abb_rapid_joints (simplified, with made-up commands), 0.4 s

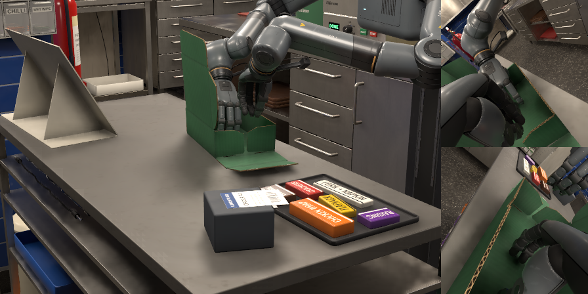R joints 44 47 -63 98 81 -46 -41, 541 -58 860, 10 1 -99, 7 100 1, 50, tips 17 14 123, 27 80 124, 6 80 125, -16 80 121. L joints 29 46 -29 104 90 -74 -52, 523 115 955, 1 -13 -99, 2 99 -13, 0, tips 16 -40 122, 24 -52 125, 6 -51 124, -13 -51 121. Torso joints 729. Base. Camera 1138 1727 1404, -29 -91 -30, -95 31 -1
T_ROB_R: MoveAbsJ [44.3,47.2,-62.8,97.7,80.9,-46.3,-41.1], v10, fine, tool0;
T_ROB_R: g_MoveTo 50.1;
T_ROB_R: Set_thumb [16.9,13.7,123.4];
T_ROB_R: Set_index [26.6,80.4,124.5];
T_ROB_R: Set_middle [5.6,80.2,124.6];
T_ROB_R: Set_ring [-15.6,80.4,120.8];
T_ROB_L: MoveAbsJ [29.2,45.9,-29.2,103.8,89.9,-74.1,-52.3], v10, fine, tool0;
T_ROB_L: g_MoveTo 0.0;
T_ROB_L: Set_thumb [15.7,-40.4,121.7];
T_ROB_L: Set_index [23.9,-51.9,124.7];
T_ROB_L: Set_middle [5.6,-51.0,124.1];
T_ROB_L: Set_ring [-12.9,-51.1,121.0];
Set_torso [728.8];
Set_base [0.0,0.0,0.0];

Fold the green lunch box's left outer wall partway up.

T_ROB_R: MoveAbsJ [44.1,46.5,-63.4,96.4,80.7,-46.1,-41.8], v20, fine, tool0;
T_ROB_R: g_MoveTo 56.6;
T_ROB_R: Set_thumb [16.9,10.6,124.3];
T_ROB_R: Set_index [26.7,86.6,125.6];
T_ROB_R: Set_middle [5.6,80.4,124.5];
T_ROB_R: Set_ring [-16.0,80.6,120.5];
T_ROB_L: MoveAbsJ [20.3,51.5,-17.0,99.5,100.4,-74.1,-61.5], v300, fine, tool0;
T_ROB_L: Set_thumb [16.1,-40.0,121.9];
T_ROB_L: Set_index [23.7,-51.2,124.4];
T_ROB_L: Set_middle [5.6,-50.3,123.6];
T_ROB_L: Set_ring [-13.2,-51.2,121.0];
